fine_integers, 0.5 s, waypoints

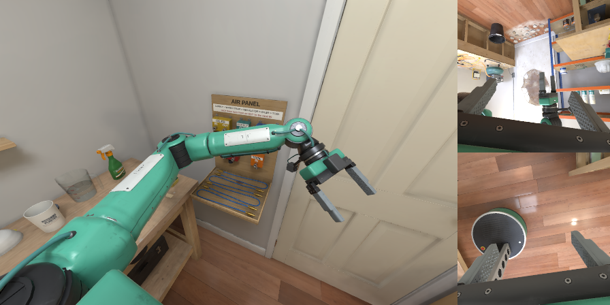R 370 -444 306, 0 0 -100, 0 -100 0, 110. L 482 -119 383, -41 -75 -52, 80 -57 20, 110. Base. Head 26 32. Camera 136 37 671, 77 37 -53, 43 -90 0
37034,-44409,30633,-31395,0,29,11000,48174,-11887,38335,21163,9428,-10387,11000,0,0,0,4464,5503

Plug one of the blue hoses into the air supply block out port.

37009,-44417,30566,-31407,1,15,11000,55657,-8430,45379,8434,15818,-17794,11000,6,-6,-4,4459,5505
